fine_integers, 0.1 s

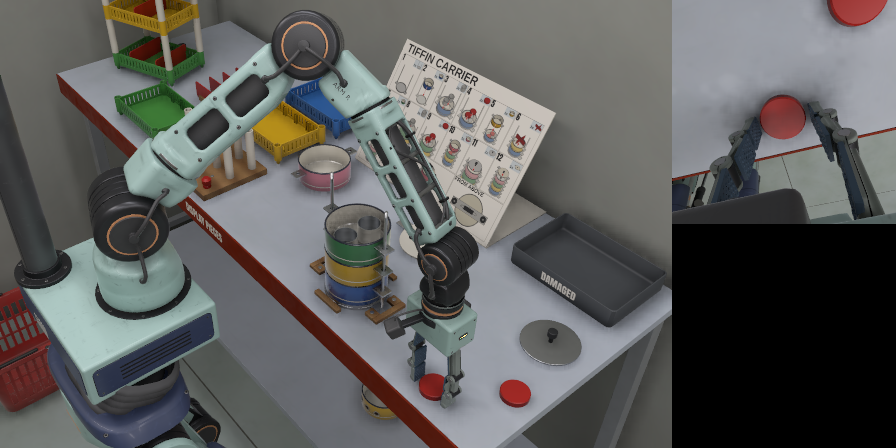R 356 -338 21, 1 0 -100, 0 -100 0, 60. Base. Camera -271 -872 1011, 48 61 -63, 78 -62 0
35624,-33786,2121,-31404,14,-85,5957,0,0,0

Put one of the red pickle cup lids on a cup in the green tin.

35624,-33787,2122,-31389,9,-100,1959,11,-1,-3
